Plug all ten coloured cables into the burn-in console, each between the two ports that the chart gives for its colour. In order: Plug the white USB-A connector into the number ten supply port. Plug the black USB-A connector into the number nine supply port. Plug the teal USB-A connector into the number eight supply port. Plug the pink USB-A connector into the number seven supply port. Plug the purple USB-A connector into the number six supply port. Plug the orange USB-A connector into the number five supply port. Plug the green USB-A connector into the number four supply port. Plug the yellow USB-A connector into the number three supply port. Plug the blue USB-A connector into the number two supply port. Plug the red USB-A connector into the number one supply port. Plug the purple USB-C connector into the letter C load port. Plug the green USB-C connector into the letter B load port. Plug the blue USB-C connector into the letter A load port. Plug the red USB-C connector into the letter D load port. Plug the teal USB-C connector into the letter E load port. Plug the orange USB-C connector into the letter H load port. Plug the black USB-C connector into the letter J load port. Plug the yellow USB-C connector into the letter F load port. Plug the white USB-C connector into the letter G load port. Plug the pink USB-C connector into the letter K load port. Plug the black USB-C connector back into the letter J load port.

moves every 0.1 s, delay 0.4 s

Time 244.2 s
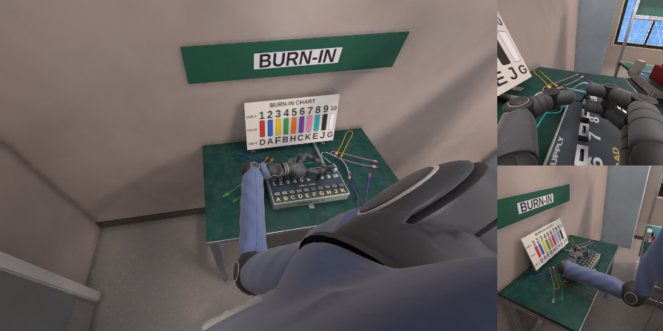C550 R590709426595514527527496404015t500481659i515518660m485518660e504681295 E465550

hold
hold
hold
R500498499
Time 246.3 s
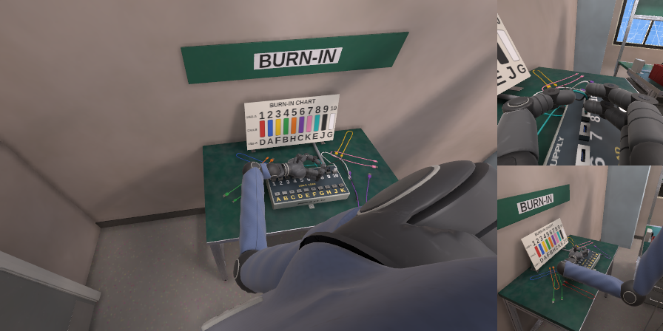C550 R591711427596514526527497404014t500481659i515518660m485517659e505681297 E465550

R501499498
R500497498
R499495498m500501502
R499493498
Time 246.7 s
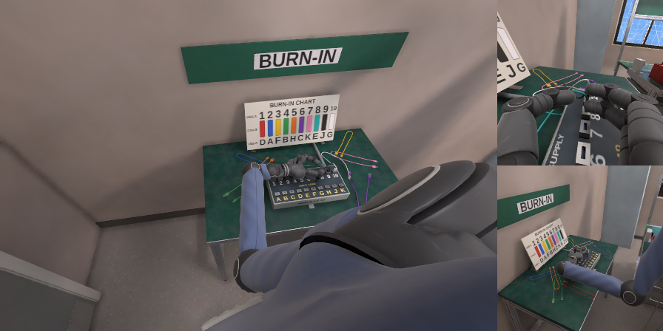C550 R591711427596514526527496404014t500481659i515518660m485517660e504681297 E465550

R499493498m500500499
hold
hold
hold
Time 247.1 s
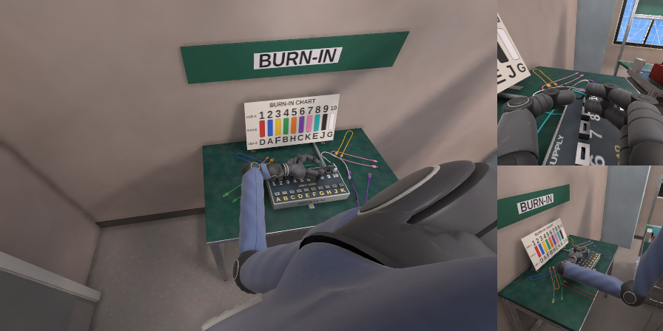C550 R590710426596514526527497404014t500481659i515518660m485518661e504681295 E465550

R497495498t500497500i500503500m500503500e504502502
R493489497e508503500
R489475496e508503498
R488462495e509502499
R490458495e506501501
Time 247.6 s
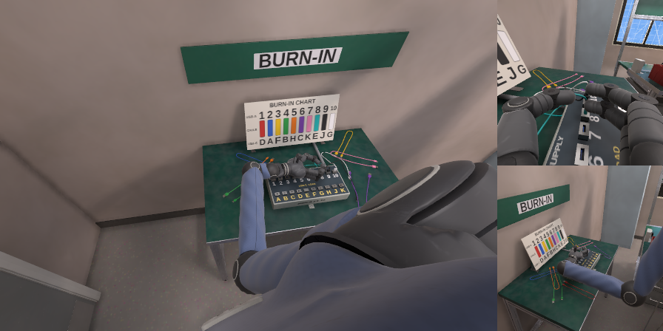C550 R590709426596514526527497404014t500481659i515518660m485517660e504681295 E465550

R494461497
R497471498
R498482499
R499491499
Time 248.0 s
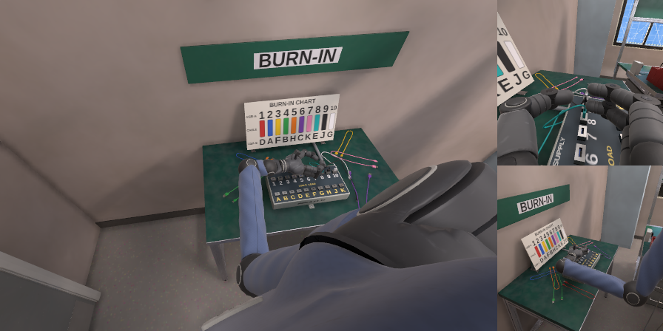C550 R585697425595514526527497404020t500478659i515521660m485520660e507682293 E465550

hold
hold
hold
hold
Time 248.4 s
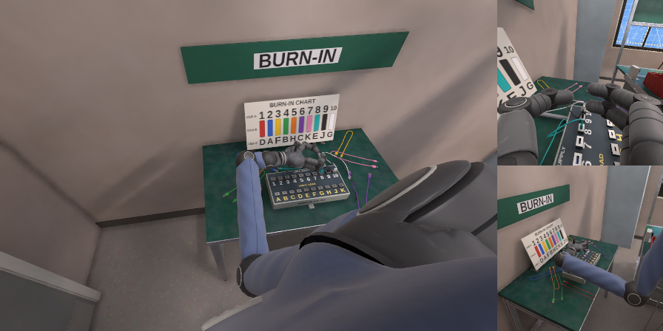C550 R584687425595514526527497404020t500478659i515521660m485520660e506682294 E465550

R502499500500499500500
R505501502499498501500
R508503504497496502500
R511505507495494503500
R513505510494493503500
R515506512493491504500e511504497
